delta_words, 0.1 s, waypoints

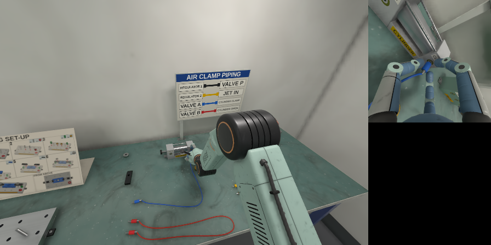R 49 622 615, -18 49 85, 80 -43 42, 26, tips 0 -21 146, 18 10 145, -19 11 146. Base. Head -13 33. Camera 1528, 0 55 83, 100 0 0

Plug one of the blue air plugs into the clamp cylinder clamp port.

R right 3 down 5 near 11 tipaway 10 ccw 1 tipleft 2 open 9t500499500i513508504m500500500 B500500500 E497500
